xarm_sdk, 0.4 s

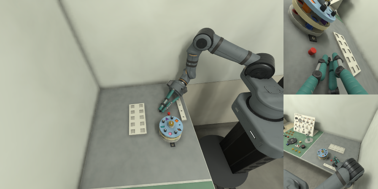R 511 -146 19, 70 61 -37, 28 25 93, 16. Base. Camera 597 338 711, 3 -67 -74, -100 5 -9
arm.set_servo_cartesian([510.7, -145.9, 19.3, 111.7, 0.2, 131.4])
arm.set_gripper_position(103)
base.move(0.0, 0.0, 0.0)

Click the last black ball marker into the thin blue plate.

arm.set_servo_cartesian([511.6, -147.3, 24.5, 116.9, 0.0, 131.0])
arm.set_gripper_position(61)
base.move(0.0, 0.1, 0.0)
